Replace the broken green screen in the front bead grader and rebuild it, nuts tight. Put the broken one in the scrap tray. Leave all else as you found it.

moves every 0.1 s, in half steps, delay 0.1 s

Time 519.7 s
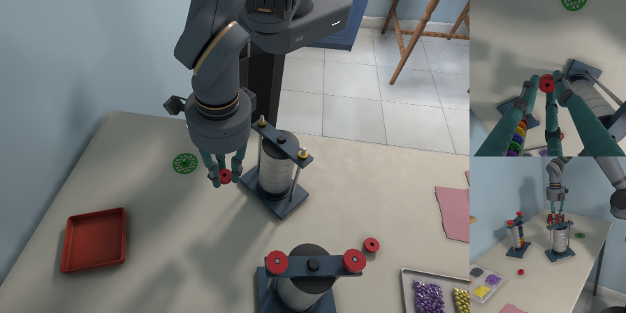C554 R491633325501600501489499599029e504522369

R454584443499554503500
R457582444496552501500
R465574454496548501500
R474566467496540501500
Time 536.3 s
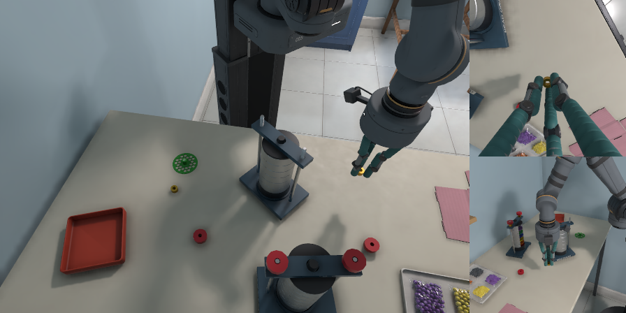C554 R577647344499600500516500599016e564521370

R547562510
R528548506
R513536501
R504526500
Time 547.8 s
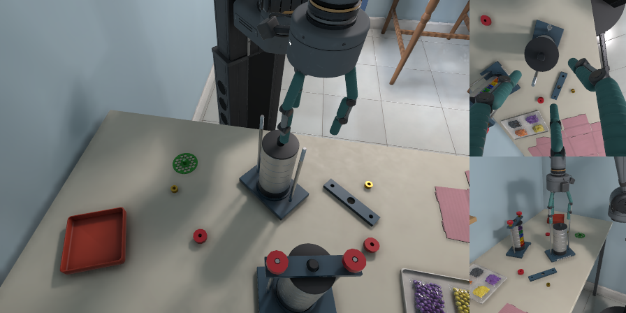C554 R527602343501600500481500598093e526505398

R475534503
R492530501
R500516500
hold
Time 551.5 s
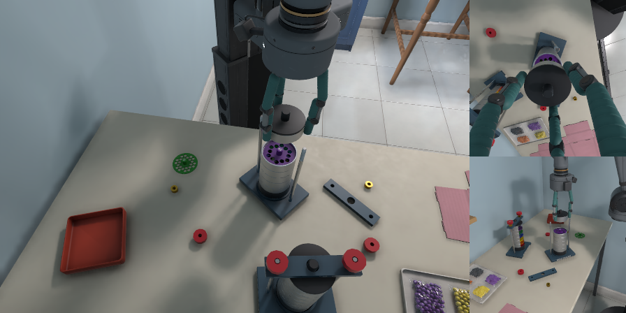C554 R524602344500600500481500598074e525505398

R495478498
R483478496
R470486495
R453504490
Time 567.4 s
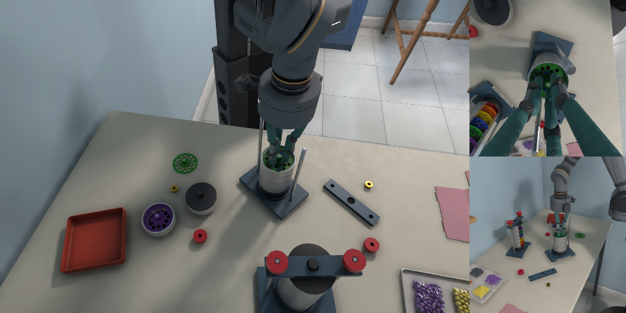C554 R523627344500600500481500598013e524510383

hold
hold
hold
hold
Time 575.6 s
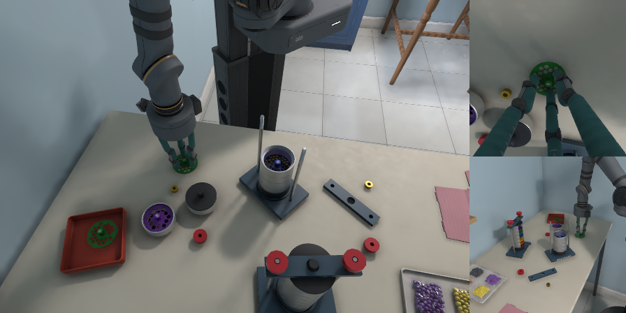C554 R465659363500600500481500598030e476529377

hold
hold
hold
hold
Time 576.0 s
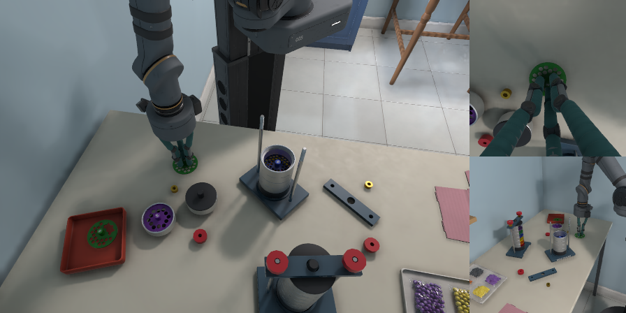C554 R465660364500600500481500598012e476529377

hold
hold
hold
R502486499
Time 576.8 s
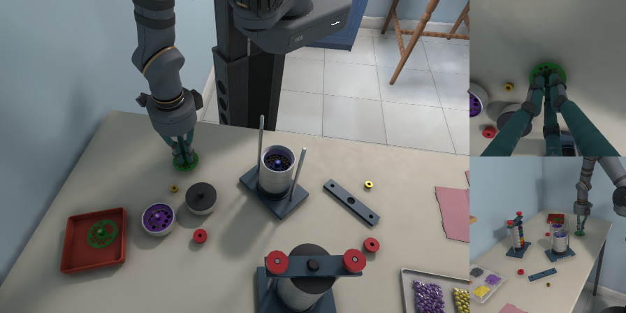C554 R468652362500600500481500598012e483522380

R558416479
R563410480
R563406480
R563406480
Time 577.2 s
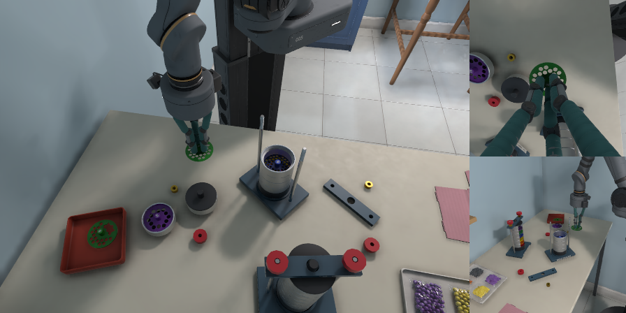C554 R483631357499600500481500598012e501510389

R562406478
R562406478
R562406478
R564408477
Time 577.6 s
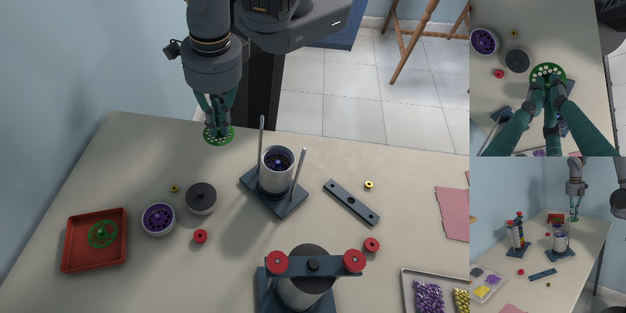C554 R496610353500600500481500598011e514505400

R566412476
R570422475
R568436476
R562462478
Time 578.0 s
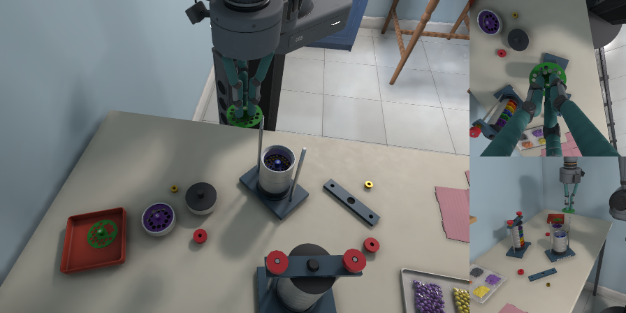C554 R509595349500600500481500598011e522504404

R552490480
R545522482
R537550485
R526576490
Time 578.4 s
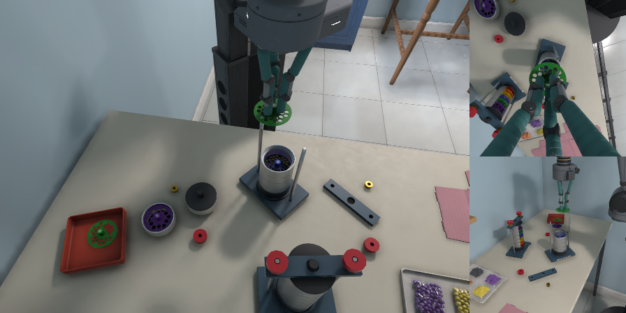C554 R520595345500600501481499598011e526504400

R517590493
R509586496
R504574499
R502554499
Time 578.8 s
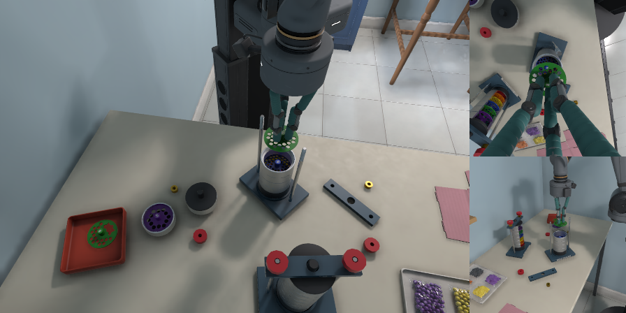C554 R524613344500600501481499598011e527507391

R500534500
R498516501
hold
hold
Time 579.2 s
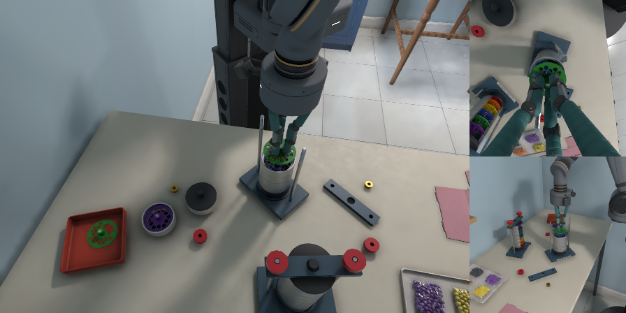C554 R524620343500600500481500598011e526507388

hold
R500512500
R501522502
R500524500
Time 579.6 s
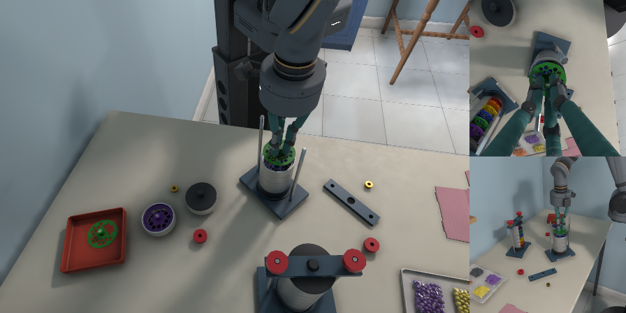C554 R523623344500600500481500598011e526508387

R499520498
R500516500
R501516502
R500514500
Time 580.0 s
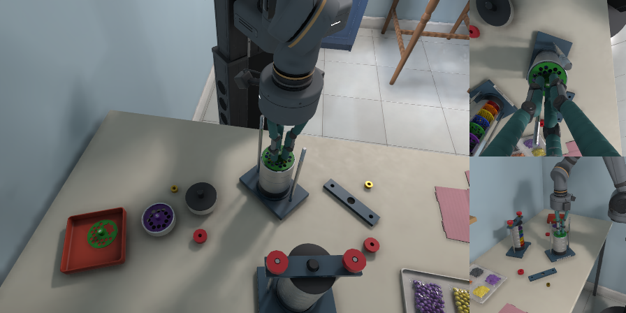C554 R523627344500600500481500598011e526509384

R500512500
R500508500
hold
hold
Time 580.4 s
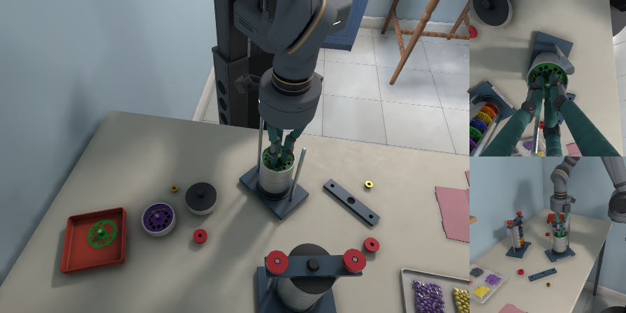C554 R523628344500600500481500598011e526510383

R500500500498500501516
hold
R500500500500500500500
hold
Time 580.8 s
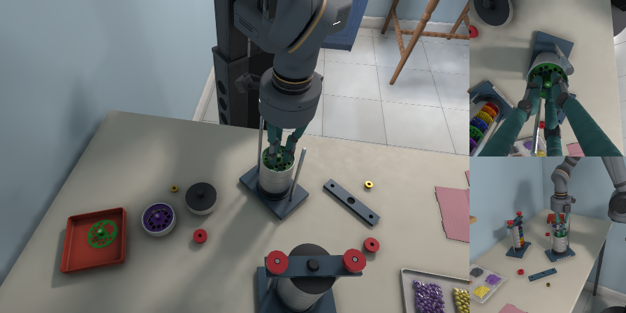C554 R523628344500600500481500598027e526510383

hold
hold
R500492500
R500480500
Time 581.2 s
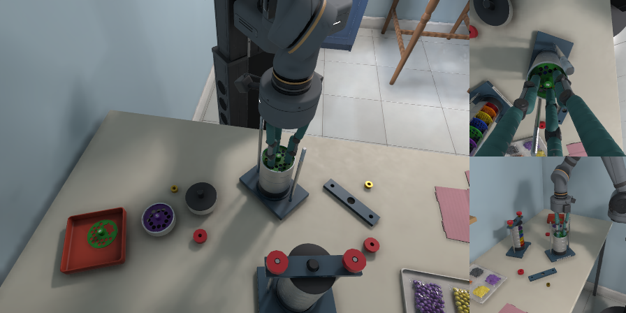C554 R523627344500600500481500598028e526509383

R495472498
R485470495
R468478489500500500506
R446490483
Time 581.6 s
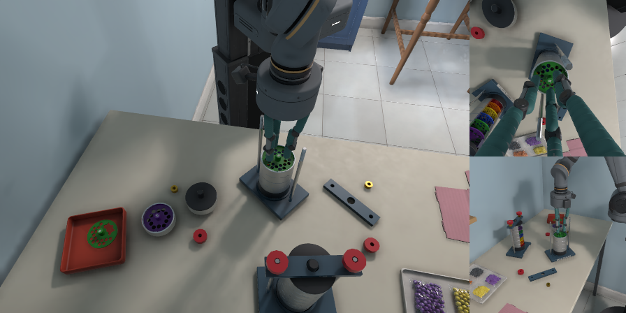C554 R520621342500600500481500598028e524508387

R424504476500500500518
R408514469
R401522468500500500519
R400528469
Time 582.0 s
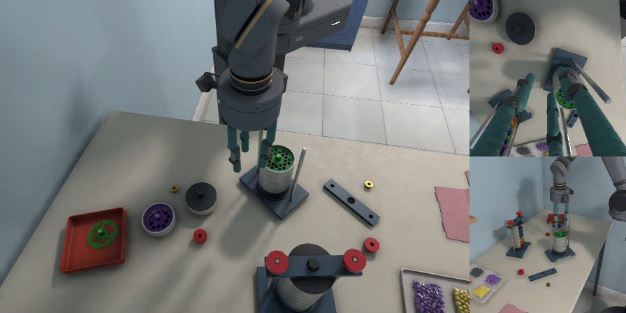C554 R501624336500600500481500598049e513512380

R400532469500500500520
R399534467
R399536467498500501517
R401538468
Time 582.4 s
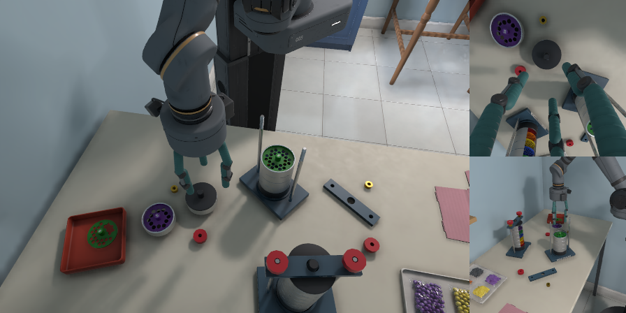C554 R480631329501600501481499598073e498522372

R403540467497500503519
R408540469
R421542473
R438544479
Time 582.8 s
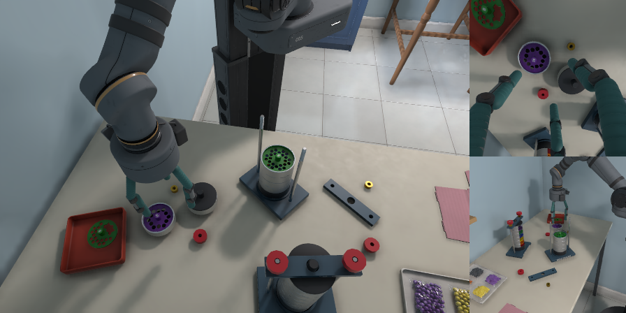C554 R458642322501600501481499598092e484535366

R462540485
R484532491
R499522496
hold
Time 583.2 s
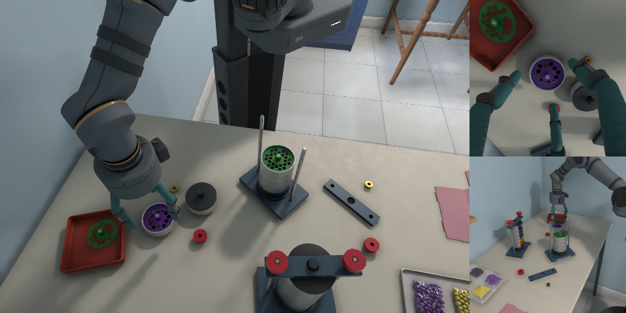C554 R455648321500600500481500598092e480541363

hold
R500500500500500500500
hold
hold
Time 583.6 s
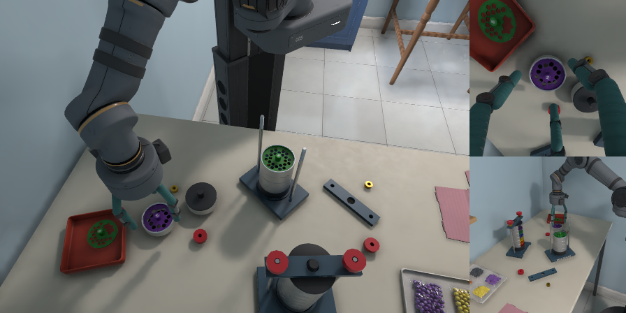C554 R455648321500600500481500598092e480541363

R500514500
R500530500
R499540498
R499542498
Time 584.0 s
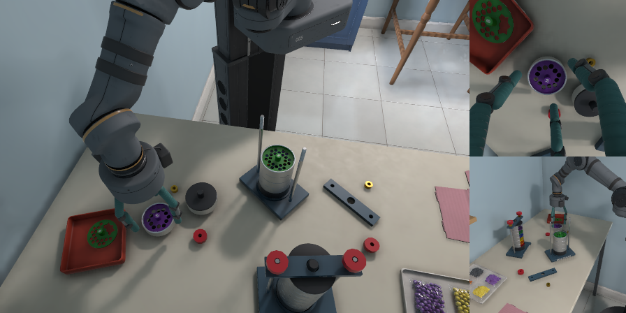C554 R455653321500600500481500598092e479545362

R500536500
R500528500
hold
R500504500
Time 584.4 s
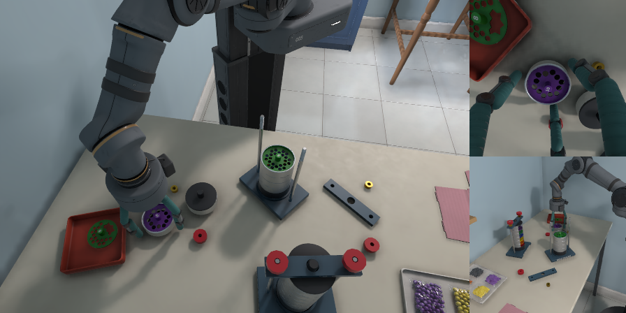C554 R455660321500600500481500598092e479548360

hold
R500500500500500500472
hold
hold
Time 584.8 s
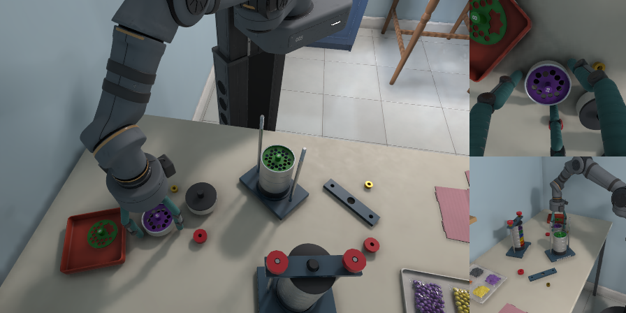C554 R455659321500600500481500598083e479548360

hold
hold
hold
hold
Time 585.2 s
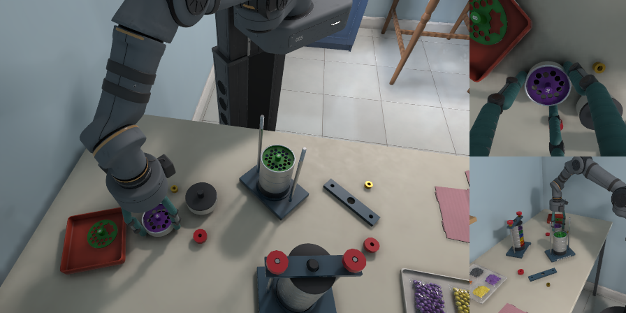C554 R455659321500600500481500598074e479548360

hold
hold
hold
R500488500
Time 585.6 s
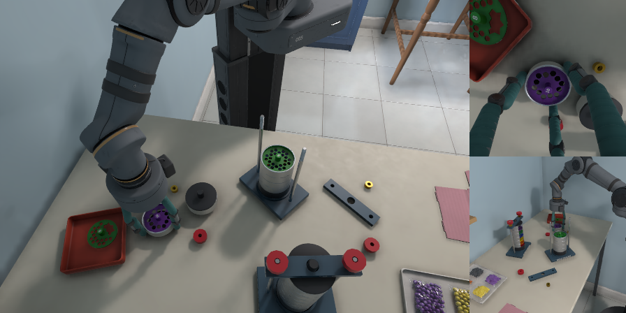C554 R455659321500600500481500598074e479548360

R503472501
R510454505
R523442508
R544430515
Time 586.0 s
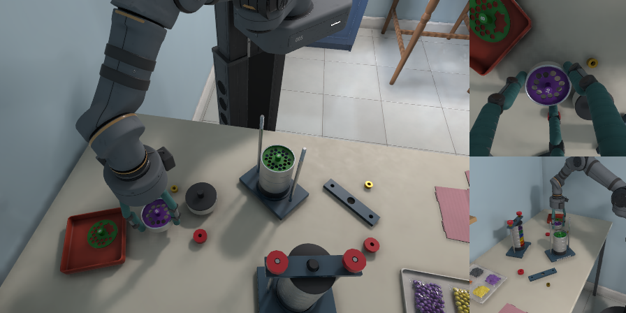C554 R457651322500600499481501598074e481541363

R564424520
R576422524
R582420528
R586420528
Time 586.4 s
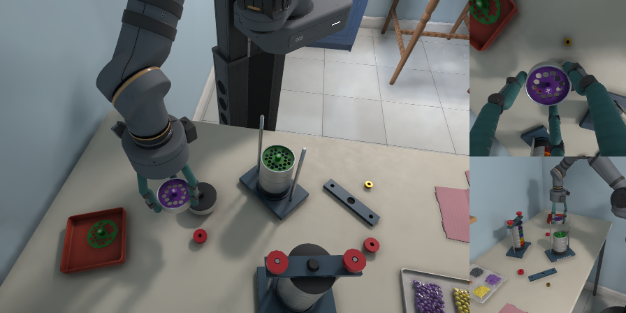C554 R472633327499600499481501598074e494524370

R588422528
R588426528
R591426529
R592428531
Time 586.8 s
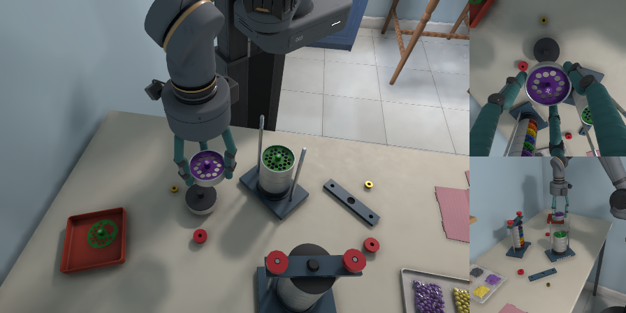C554 R494615334499600499481501598074e508512382

R593430530
R591438529
R589448530
R580466524502502499500
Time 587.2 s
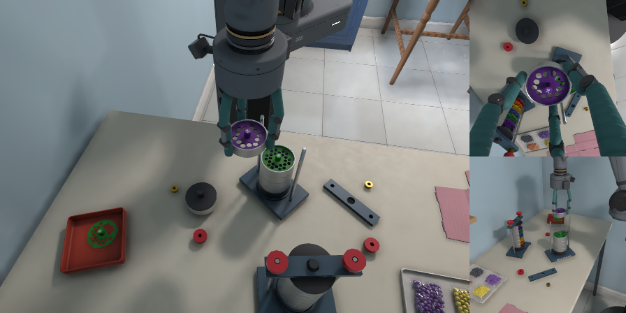C554 R511603340500600499481501598074e521506394

R568486520
R551508514
R534528510
R517546506
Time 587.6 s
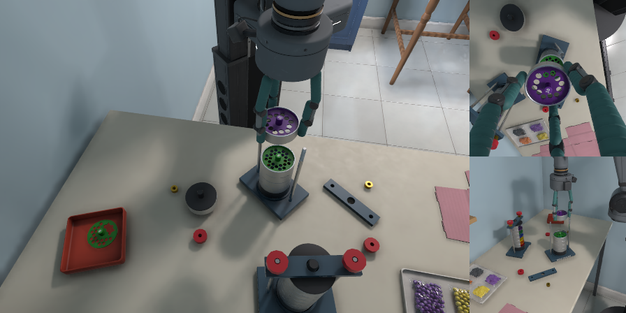C554 R522604343499600500482500598074e526505397

R507558502
R502560499
R500556500
R500542500
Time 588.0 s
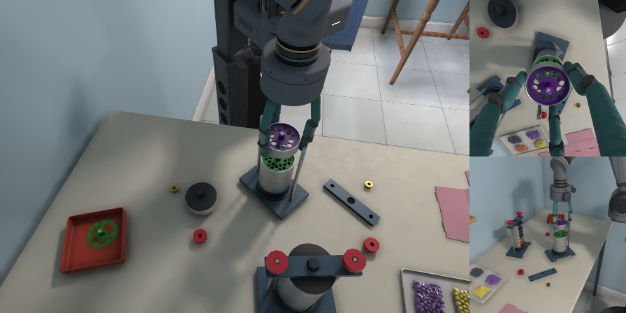C554 R523617343500600500482500598074e526507390

R500528500
R500512500
hold
hold
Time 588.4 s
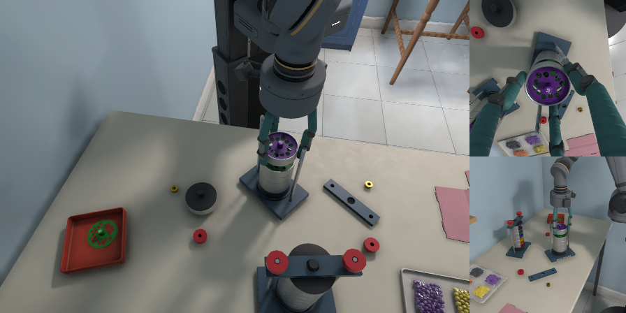C554 R523621343500600500482500598074e526508388

R501508502
R500516500
R500516500
R500512500
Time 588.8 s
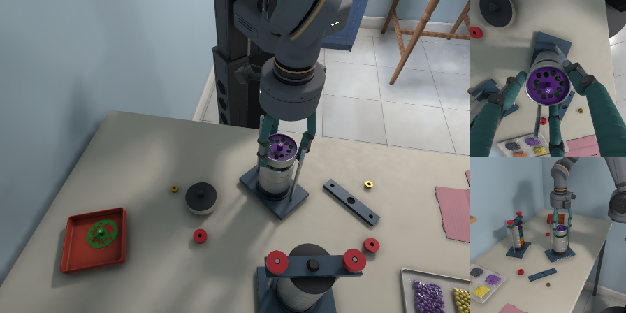C554 R523624344500600500482500598074e526508386

R500512500499498498500
R501510502
R498508501500500500500
R498508501
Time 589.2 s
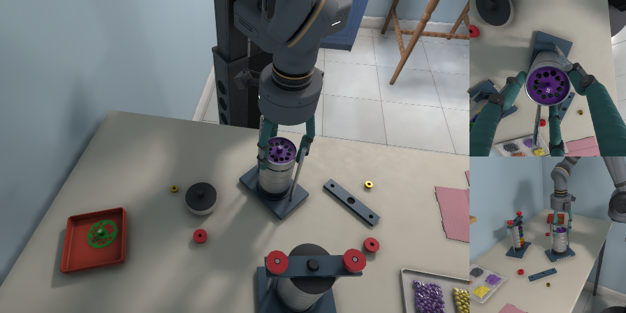C554 R523626344500600500481500598074e526509384

hold
hold
hold
R501500502500500500516
hold
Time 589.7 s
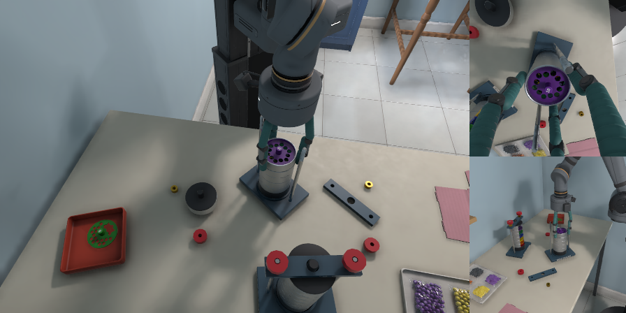C554 R523627344500600500481500598074e526509384

hold
hold
hold
hold
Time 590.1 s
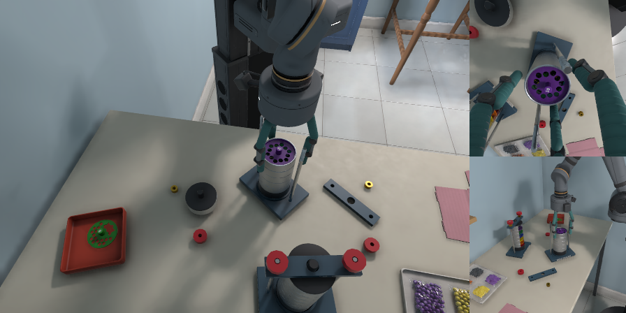C554 R523627344500600500481500598090e526509384

R500498500
R500486500
R500470500
R500450500
R497436499
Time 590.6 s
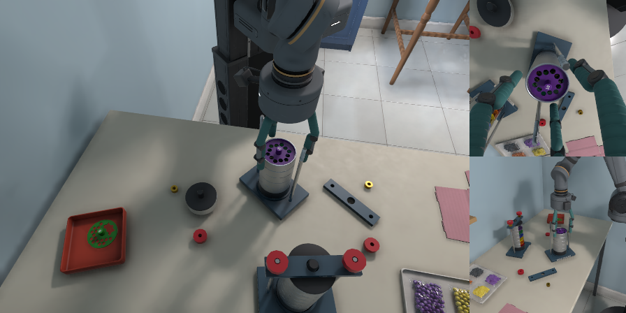C554 R523622344500600500481500598090e526507389

R493424498
R488416498
R481426497
R473446496
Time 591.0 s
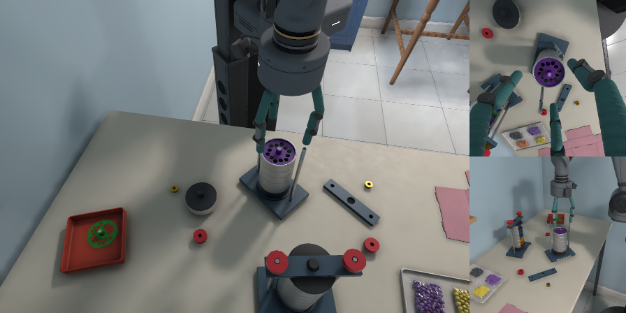C554 R521603343500600499481501598090e525505397

R462474491
R453502489
R441534487
R435558487
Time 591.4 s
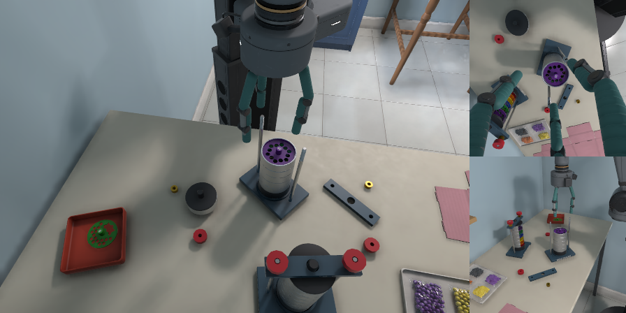C554 R511603341500600500481500598090e520506395

R430578487
R430588485
R430592485
R432592486498500501503
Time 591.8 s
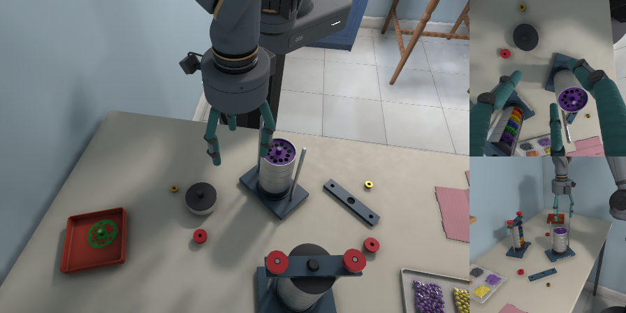C554 R496621338501600501481499598090e509512382

R434590485
R434588485
R444578488
R455564490
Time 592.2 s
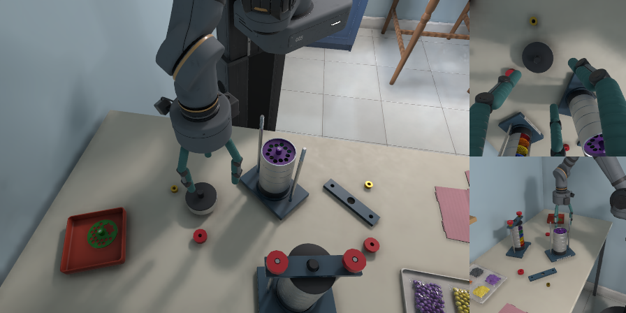C554 R482640335501600501481499598093e497522371

R476546492
R490532497
R497516499
hold
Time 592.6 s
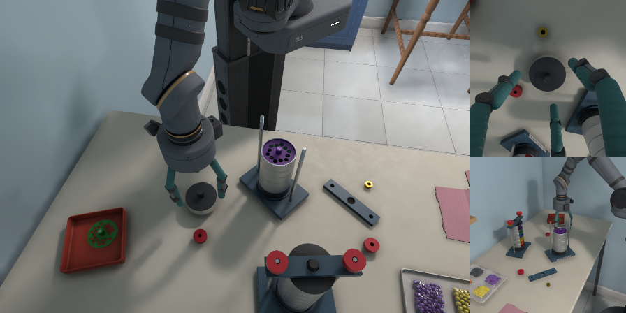C554 R479648334500600500481500598093e494527367

hold
hold
R502514499
R502530499
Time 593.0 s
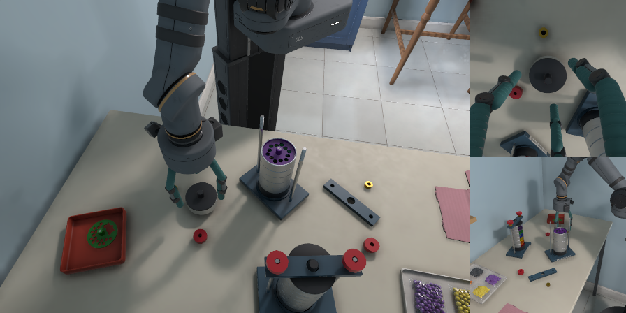C554 R479649334500600500481500598093e494528367

R502540499
R502540499
R500534500
R500526500
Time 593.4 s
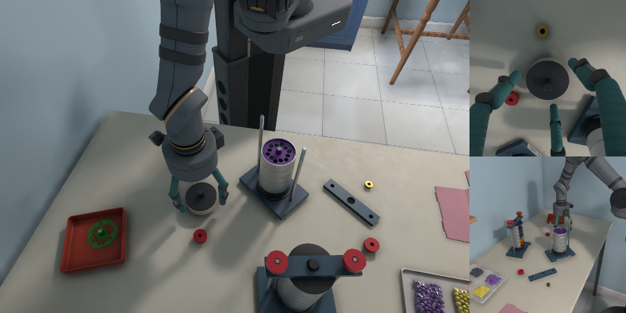C554 R479657334500600500481500598093e492533363

R500514500
R500504500
hold
R500500500500500500471
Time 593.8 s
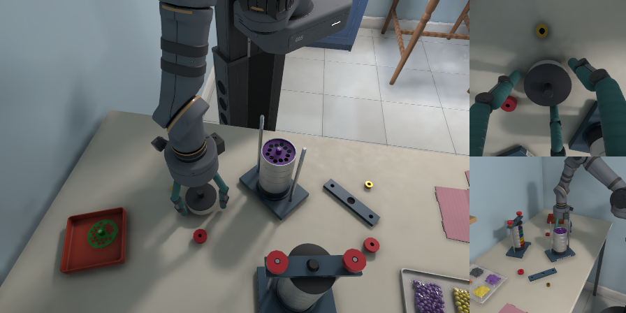C554 R479659334500600500481500598093e492534362

hold
hold
hold
hold
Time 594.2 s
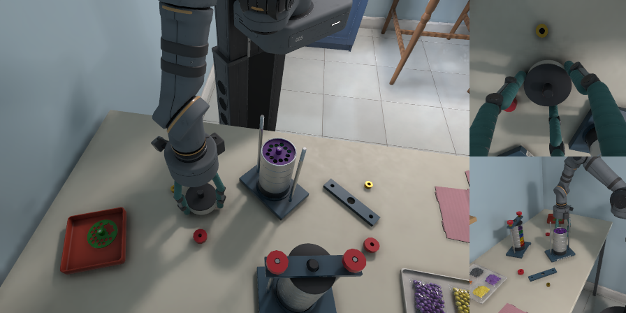C554 R479659334500600500481500598075e492534362

hold
hold
hold
hold
